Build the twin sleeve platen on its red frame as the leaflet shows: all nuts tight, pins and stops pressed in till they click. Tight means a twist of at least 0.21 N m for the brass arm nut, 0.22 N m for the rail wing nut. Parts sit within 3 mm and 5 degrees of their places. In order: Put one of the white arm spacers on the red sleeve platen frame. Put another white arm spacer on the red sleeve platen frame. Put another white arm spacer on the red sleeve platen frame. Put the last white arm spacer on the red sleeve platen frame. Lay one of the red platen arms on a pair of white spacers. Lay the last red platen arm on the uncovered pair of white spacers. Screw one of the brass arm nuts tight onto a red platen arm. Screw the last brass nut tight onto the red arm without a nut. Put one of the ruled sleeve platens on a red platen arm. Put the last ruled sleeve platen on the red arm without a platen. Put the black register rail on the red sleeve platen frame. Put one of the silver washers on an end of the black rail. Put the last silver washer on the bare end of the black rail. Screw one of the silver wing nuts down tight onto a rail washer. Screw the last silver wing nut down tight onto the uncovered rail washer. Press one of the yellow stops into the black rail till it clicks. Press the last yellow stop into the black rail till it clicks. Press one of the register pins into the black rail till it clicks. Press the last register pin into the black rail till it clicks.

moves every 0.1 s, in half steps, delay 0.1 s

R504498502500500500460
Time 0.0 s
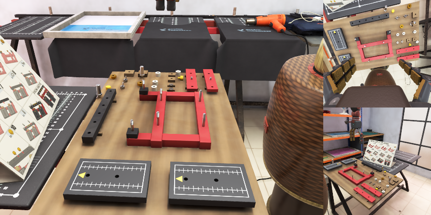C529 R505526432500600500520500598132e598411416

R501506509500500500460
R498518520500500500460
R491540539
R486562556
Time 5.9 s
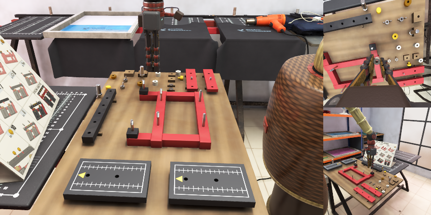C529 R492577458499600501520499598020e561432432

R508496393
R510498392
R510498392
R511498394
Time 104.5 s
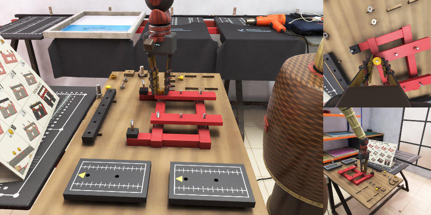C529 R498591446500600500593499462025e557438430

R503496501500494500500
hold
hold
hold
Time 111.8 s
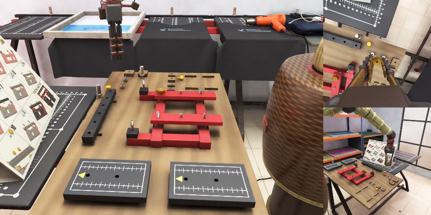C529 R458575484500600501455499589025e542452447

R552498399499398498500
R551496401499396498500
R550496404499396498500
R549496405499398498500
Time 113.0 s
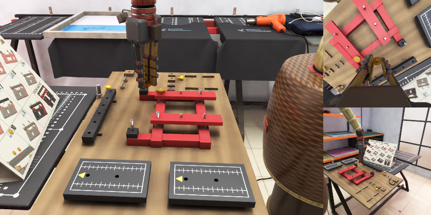C529 R490576421500600501453501412025e562430416

R539500428497450499500
R528504451497468499500
R518508472497482499500
R509506487
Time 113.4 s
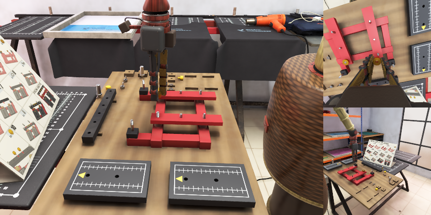C529 R496577409499600501478500403025e565429411

hold
R503496501500500500500
hold
hold
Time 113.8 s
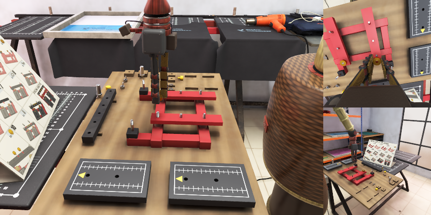C529 R496578409500600500479500402025e565429411

hold
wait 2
R502498503
R502498506
hold
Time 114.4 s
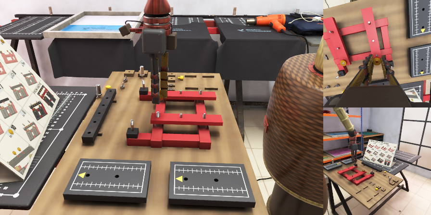C529 R496578409500600500479500402025e565429411

R502496503
hold
hold
R503506501
R503516501
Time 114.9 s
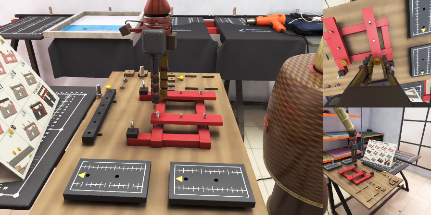C529 R496578409500600500479500402025e564430411

R503522501
R502520499
R503520501
R504520502
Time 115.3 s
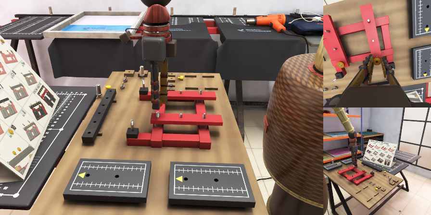C529 R496584409500600500479500402025e561432411

R504514502
R501510502
R501506502
R503506501
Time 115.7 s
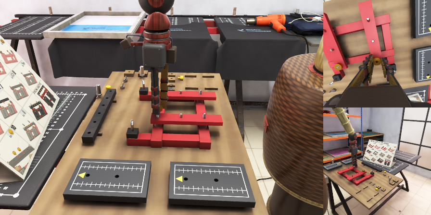C529 R496587409500600500479500402025e559434411

R503502501
hold
hold
R501502502
R501508502
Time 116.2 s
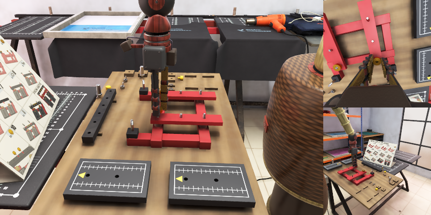C529 R496588409500600500479500402025e559435411

R503508501
R503504501498508501500
R503500501498550501500
R501498502500596500500
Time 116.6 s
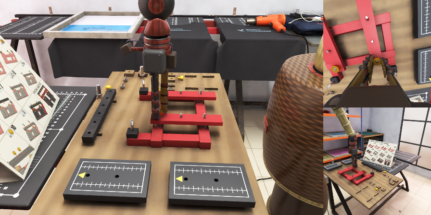C529 R496590409500600500473500404025e558436411

R501498502500618500500
R501498502500622500500
R504498502500624500500
R504498502500624500500
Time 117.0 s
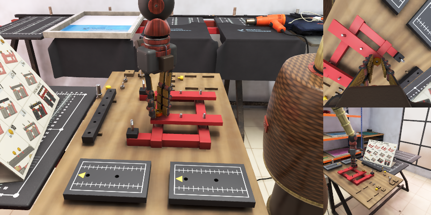C529 R496590409500600500410500457025e557436411

R504498502498622501500
R504498502500622500500
R504498502500624500500
R503498501500624500500
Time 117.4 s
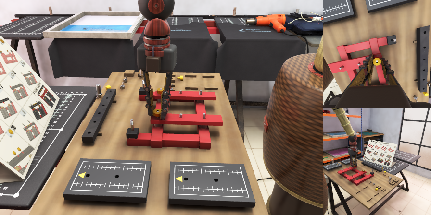C529 R496590409500600500410500543025e558436411

R503498501499624498500
R504498500500624500500
R504498500498624501500
R504498500498622501500
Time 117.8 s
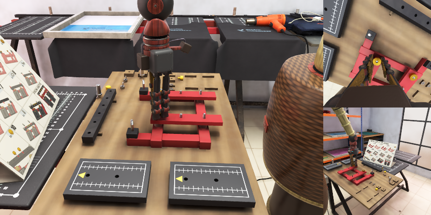C529 R496590409500600500478500598025e558436411

R504498500499622498500
R504498500499624498500
R504498500498624501500
R502498499500624500500
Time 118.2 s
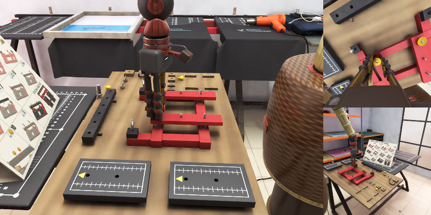C529 R496590409500600500563500578025e557436411

R502498499500624500500
R502498499500624500500
R502498499498622501500
R502498499498622501500
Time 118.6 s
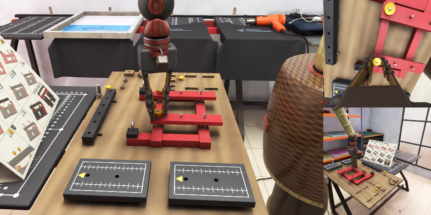C529 R496590409500600500600500499025e557436411

R502498499500624500500
R502498499500624500500
R500498500500624500500
R500498500498616501511
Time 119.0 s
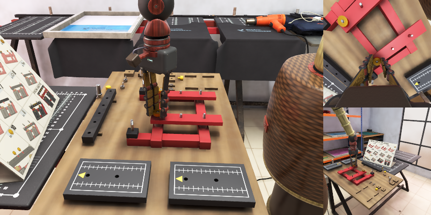C529 R496590409500600500562500422025e557436411

R501498502498574501500
R501498502500528500500
hold
hold
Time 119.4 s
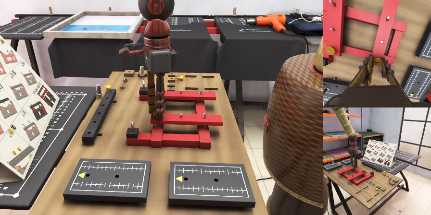C529 R496590409500600500522500402025e557436411

hold
R503496501
hold
R503496501500492500500
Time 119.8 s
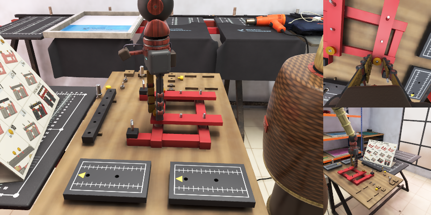C529 R496590409500600500522500403036e557436411

R501496502500454500500
R501496502498412501500
R503498501498390501500
R504498502500386500500
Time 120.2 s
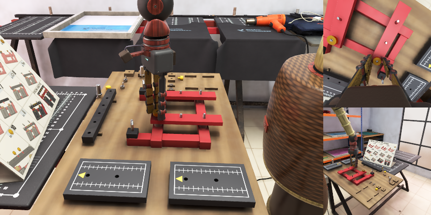C529 R496590409500600499561499420036e557436411

R503496501501384502500
R501496502498384501500
R503496501500386500500
R502496503500386500500
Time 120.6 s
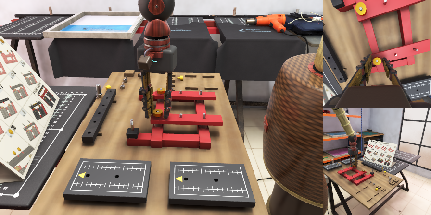C529 R496590409500600500600500492036e557436411

R503498501500386500500
R501498502500386500500
R501496502500386500500
R504496502498386501500
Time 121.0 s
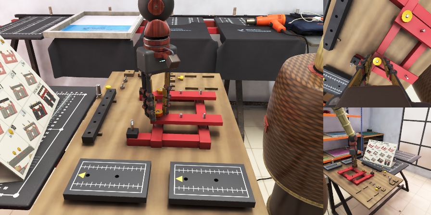C529 R496590409500600500573500569036e557436411

R504496502498386501500
R503498501500384500500
R501496502500384500500
R501498502500386500500
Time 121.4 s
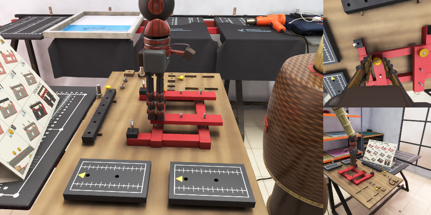C529 R496590409500600500498500600036e557436411

R501496502500386500500
R503496501501386502500
R503496501499386503500
R504498502500386500500
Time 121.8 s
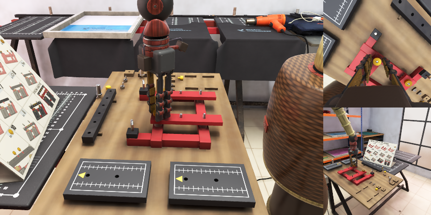C529 R496590409500600500425500566036e557436411

R504498502500386500500
R501498502500386500500
R503496501500386500500
R503496501500384500500
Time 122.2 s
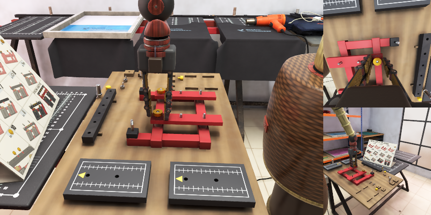C529 R496590409500600500401500488036e557436411

R503496501498384501500
R501496502498386501480
R501496502500386500500
R503498501500394500500
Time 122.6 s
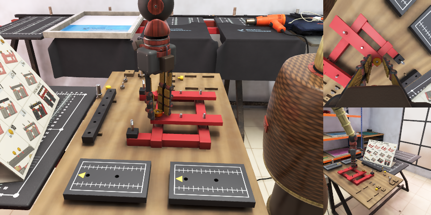C529 R496590409500600500442500418036e557436411

R503498501500432500500
R504496502498474501500
hold
hold
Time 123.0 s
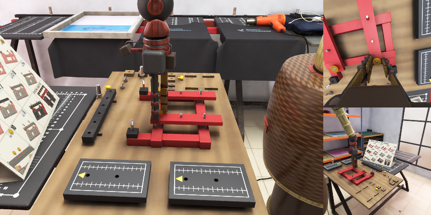C529 R496590409500600499480500402026e557436411

hold
hold
hold
hold
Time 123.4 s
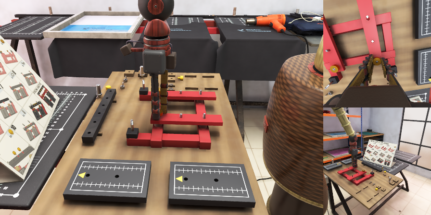C529 R496590409500600499480499402025e557436411

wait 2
R503496501500546500500
R503496501500592500500
R503496501500614500500
R503496501500614500500
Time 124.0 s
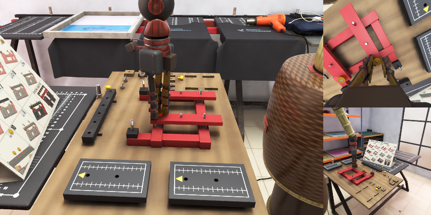C529 R496590409500600499433499426025e557436411

R504496500500614500500
R504496500499614498500
R504496500499616498500
R504496500499616498500
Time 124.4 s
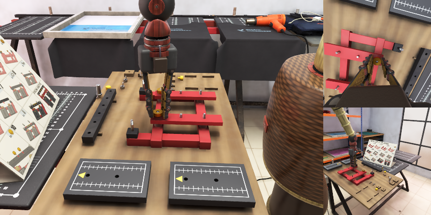C529 R496590409499600500400499500025e557436411

R504496500499614498500
R504496500499614498500
R504496500499616498500
R504496500499616498500
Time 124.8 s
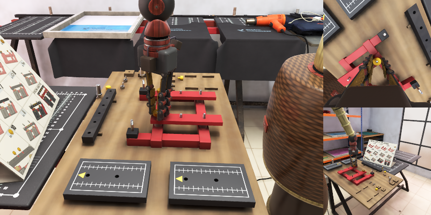C529 R496590409500600500433500574025e557436411

R504496500499614498500
R504496500500614500500
R504496500500616500500
R502496499498616501500
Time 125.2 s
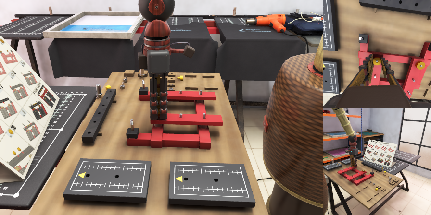C529 R496590409500600501510499599025e557436411

R502496499497614499500
R503496501497614499500
R503496501500614500500
R503496501500616500500
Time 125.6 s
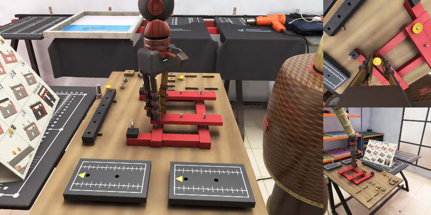C529 R496590409500600500580500560025e557436411

R503496501500616500500
R503496501498614501500
R503496501500614500500
R503496501500616500500
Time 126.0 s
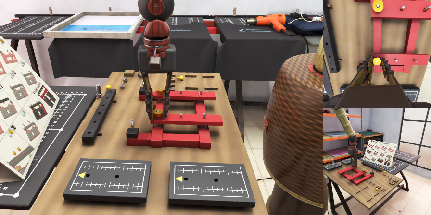C529 R496590409500600500598500480025e557436411

R504496502500614500500
R504496502500614500500
R504496502500616500500
R504496502500608500511
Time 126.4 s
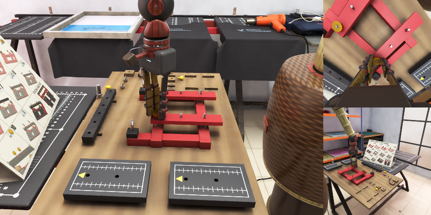C529 R496590409500600500551500414025e557436411

R506496501500568500500
R506496501500526500500
hold
hold
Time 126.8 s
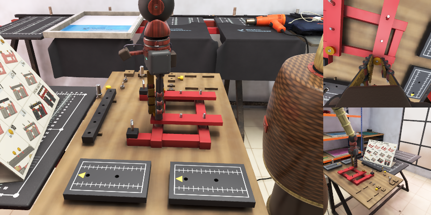C529 R496590409500600500522500402028e557436411

hold
hold
hold
R501498502500492500500
